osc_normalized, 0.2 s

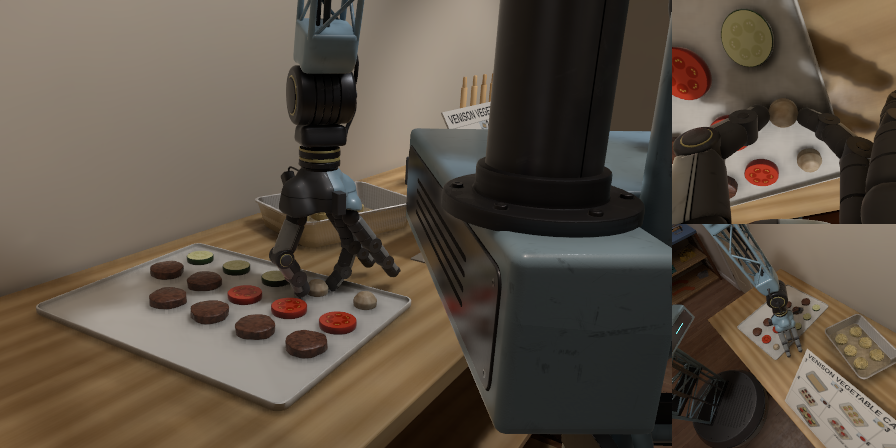R 536 311 27, 0 0 -100, 49 -87 0, 29, tips 0 -28 176, 30 112 168, 0 25 178, -30 117 163. Camera -340 304 398, 95 -2 -31, -2 -100 2

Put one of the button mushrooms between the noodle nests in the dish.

[0.004, -0.004, 0.029, 0.000, 0.000, 0.000, 0.81, 0.000, 0.000, 0.000, 0.000, 0.000, 0.000, 0.000, 0.000, 0.000, 0.000, 0.000, 0.000]
